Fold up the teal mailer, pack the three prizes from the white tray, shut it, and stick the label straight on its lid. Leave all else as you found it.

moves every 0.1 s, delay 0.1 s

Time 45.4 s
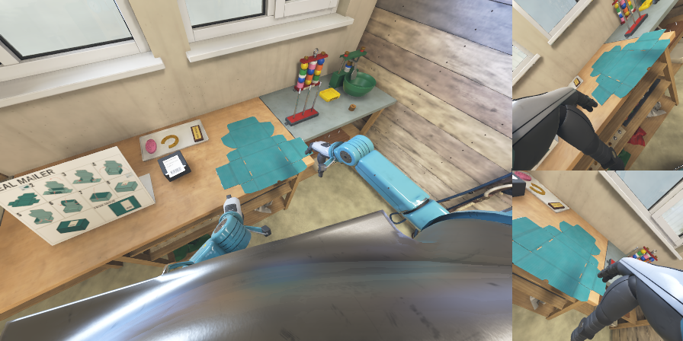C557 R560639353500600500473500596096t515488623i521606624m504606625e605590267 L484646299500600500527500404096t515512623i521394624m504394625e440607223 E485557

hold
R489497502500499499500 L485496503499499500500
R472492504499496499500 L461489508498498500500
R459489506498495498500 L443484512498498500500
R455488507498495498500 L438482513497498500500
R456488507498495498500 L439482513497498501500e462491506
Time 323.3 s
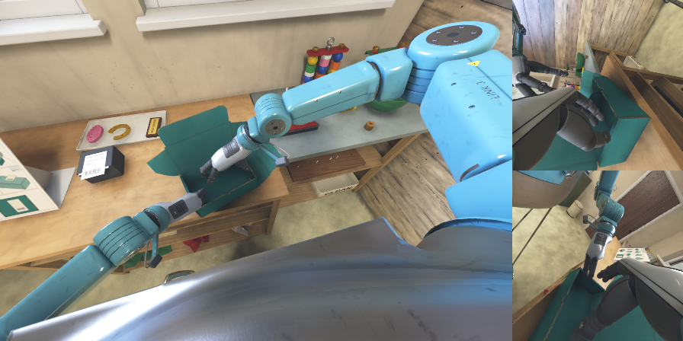C557 R484602317486598515407492465096t515488623i521604625m504607625e580532324 L449623306478581554413510451021t515471624i521435626m504434625e391587216 E485557

R558501506494505512500 L480528530497501497500
R557502507494506513500 L484532524
R557502507494506513500 L491527514
R554503507495505511500 L497518506
R535502504497502507500 L500509501
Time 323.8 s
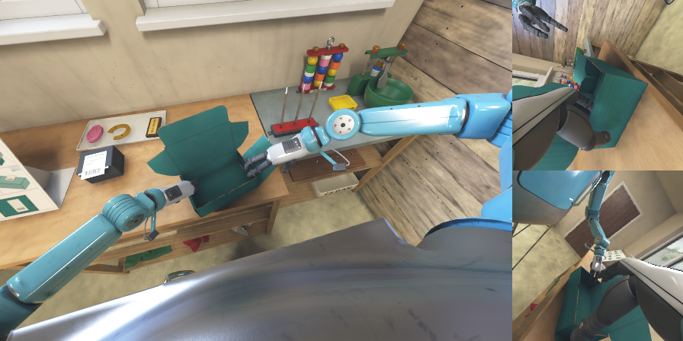C557 R513602319465593507408467477096t515488623i521604625m504607625e615541301 L440637320483585551413511451021t515471624i521435626m504434625e389584226 E485557

L500504500
R500500501500500500500
hold
hold
hold
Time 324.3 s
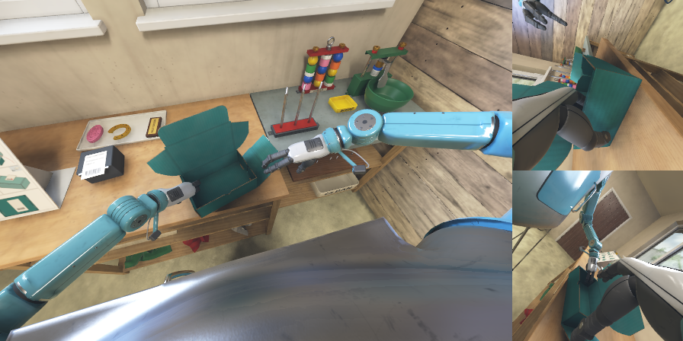C557 R522602320460591505410461480096t515488623i521604625m504607625e621543293 L440639321483584551413511451021t515471624i521435626m504434625e390585226 E485557

hold
hold
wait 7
Lt500498500i500504499m500502500
Lt500495500i500506499m500505500
Li500506500
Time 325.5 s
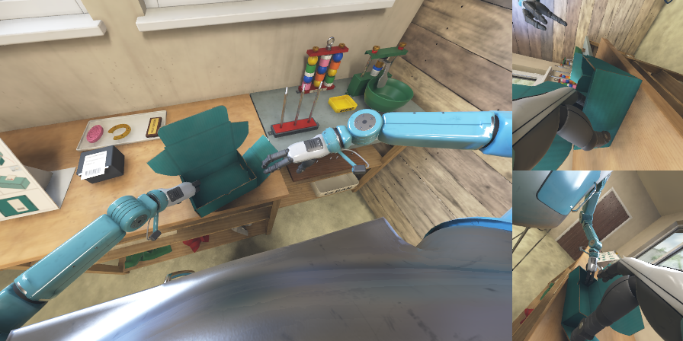C557 R522602320460591505410461480096t515488623i521604625m504607625e621543294 L440639321483584551413511451019t515471624i521436625m504435625e390585226 E485557

Lt500496500i500504500m500505500
Lt500496500i500504500m500505500
Lt500496500i500505500m500505500
Lt500496500i500505500m500505500
Lt500499500i500501500m500501500
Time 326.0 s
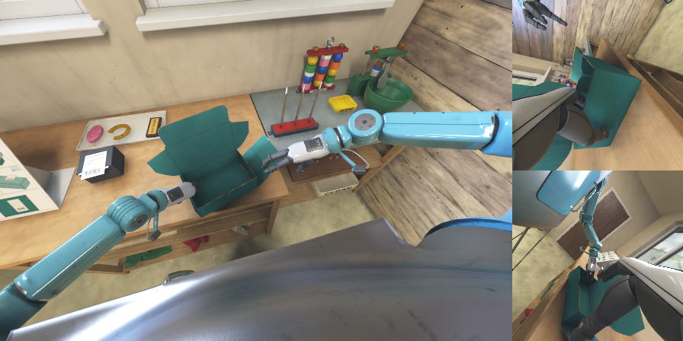C557 R522602320460591505410461480096t515488623i521604625m504607625e621543294 L440639321483584551413511451007t515466625i521443626m504442626e390585226 E485557

Lt501488496i499506497m500503498
Lt502478491i499512494m501506496
Lt503472487i499517492m501509495
Lt503474488
Lt503474488i498517492
Lm500510496
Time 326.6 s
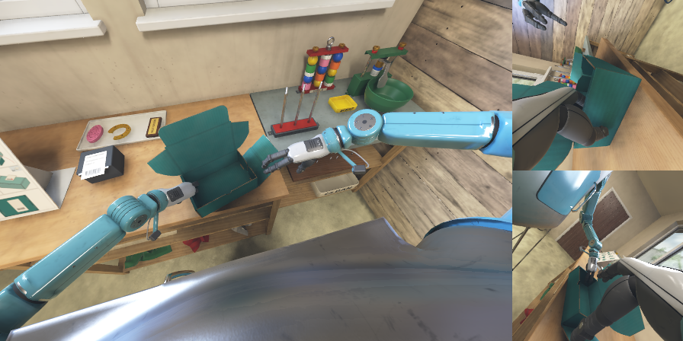C557 R522602320460591505410461480096t515488623i521604625m504607625e621543294 L440639321483584551413511451003t516463624i523444625m504443625e390585226 E485557

hold
L499500502500501500500
L497500504500503499500
L495500507500506499500
L493500509500508500500
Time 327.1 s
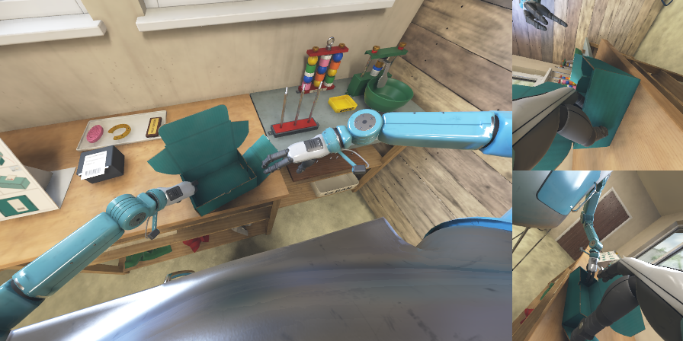C557 R522602320460591505410461480096t515488623i521604625m504607625e621543294 L439639322485585551412512454003t515462624i520444625m504444625e389584228 E485557

L491500511499510500500
L490500512499511500500
L489500513500510500500e491481521
L490500512500510500500
L493500509500509500500
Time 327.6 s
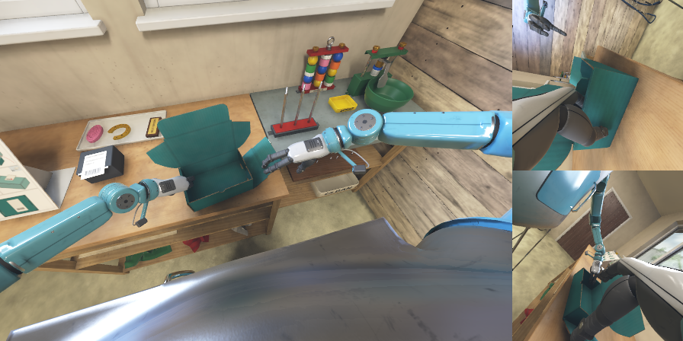C557 R522602320460591505410461480096t515488623i521604625m504607625e621542294 L435639328494585553405511470003t515462624i519444625m504444625e383573238 E485557

L495500507501507499500
L498502503508507497500
L498505499515507495500
L497507497516507494500
L497509498513506495500t503476490i500519492m501510495
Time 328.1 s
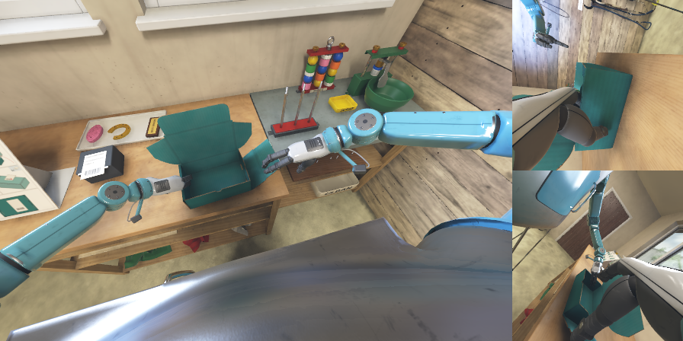C557 R522602320460591505410461480096t515488623i521604625m504607625e621542294 L433639330505577564403519485003t515462623i519443625m504443626e385577237 E485557

L499510498508504497500
L500511499
L501510500i504520491
L501510500t504475488i504518492m501509495
hold
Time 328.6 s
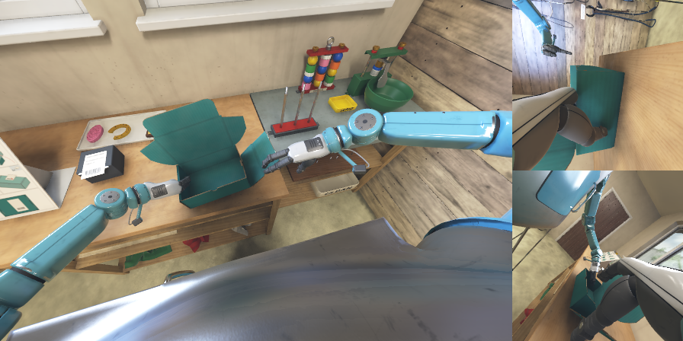C557 R522602320460591505410461480096t515488623i521604625m504607625e621542294 L432640331511570571403524491003t514462623i516443625m504444625e390584233 E485557

hold
hold
L502510499498501504500
R502502504500500501500 L503509500497502506500
R514512518497502506500 L503509500497502508500
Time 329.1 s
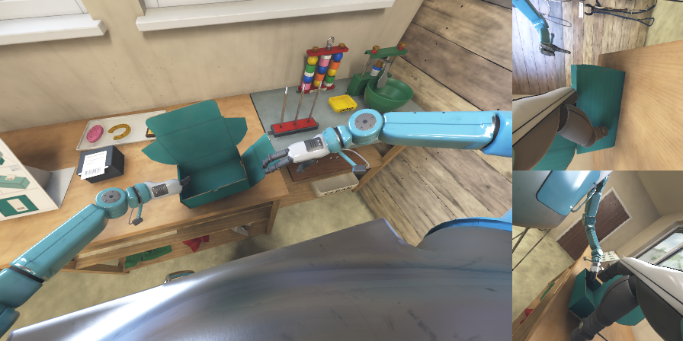C557 R522602320459591505410461480096t515488623i521604625m504607625e621542294 L432639331508570571403521490003t515462623i523443625m505444625e389583233 E485557

R527524533494504512500 L503508499497502508500
R534530542493505515500 L503508499497501507500
R534531544493505516500e488537501 L502508499497501506500e496492509
R531529542493505515500e481546501 L501508499e498495507
R530530540493505514500e473550503
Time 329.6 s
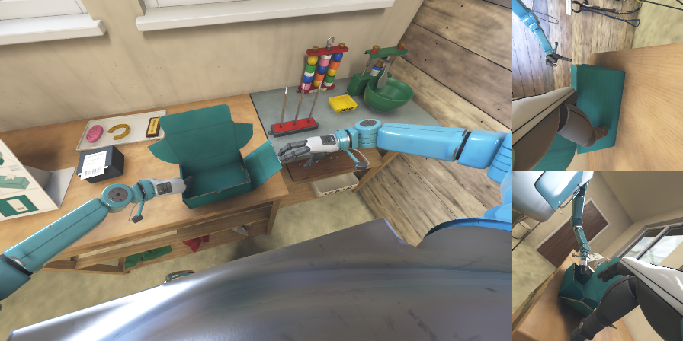C557 R536614338440580499420440491096t515488623i521604625m504607625e618553293 L433639331500573568401510490003t515462623i523443625m505444625e385577237 E485557

R516533536496504510500e462548510
R498539531498502505500e450544516
R488532522498501502500e454532516
R491517511
hold
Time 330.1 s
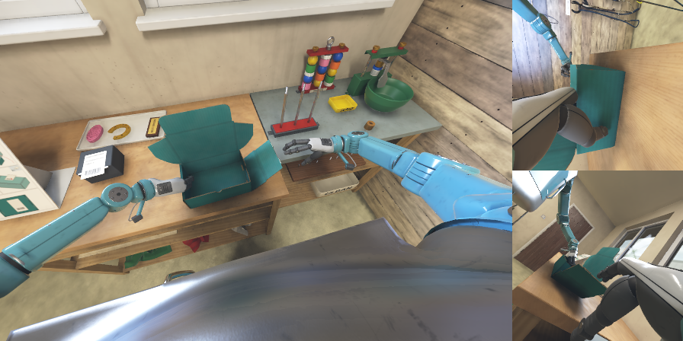C557 R539629352429570497430429499096t515488623i521604625m504607625e598576298 L433639331500573568401510490003t515462623i523443625m505444625e385576238 E485557

R499501501
hold
hold
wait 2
R499500502
hold
